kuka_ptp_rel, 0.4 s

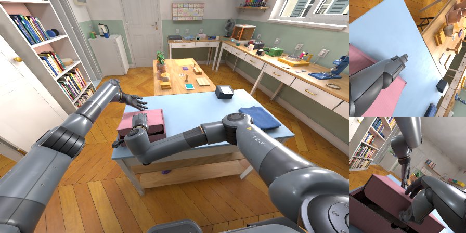R joints 69 26 -89 103 2 -85 104, 574 106 116, 48 2 -88, 88 3 48, 46, tips 16 16 123, 26 78 125, 6 78 125, -15 78 121. L joints 66 27 -37 38 103 -64 82, 777 69 151, 4 -100 -3, -42 -4 91, 22, tips 58 -103 74, 32 -129 104, 6 -153 102, -22 -144 97. Torso joints 578. Base. Head -9 43. Camera 131 -13 579, 72 -11 -68, -15 -99 0

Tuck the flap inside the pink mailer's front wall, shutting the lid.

R: PTP_REL {A1 -0.84, A2 -0.65, A3 -1.80, A4 -0.93, A5 -3.60, A6 -0.51, A7 1.86}
R: GRIP(30.4)
L: GRIP(21.8)
